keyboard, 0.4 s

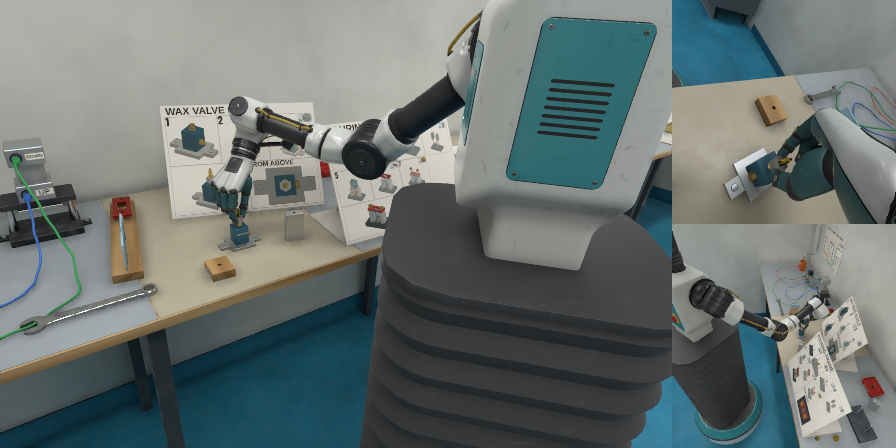R -206 486 927, 0 100 0, -38 0 -93, 5, tips 15 32 124, 16 61 125, 6 43 71, -10 40 63, -21 39 57. Base. Camera 1382, 2 47 88, 100 -5 0

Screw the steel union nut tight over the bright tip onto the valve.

> d1 f1 e43 x5 middle 0 0 -3 ring 0 0 -3 little 0 0 -2
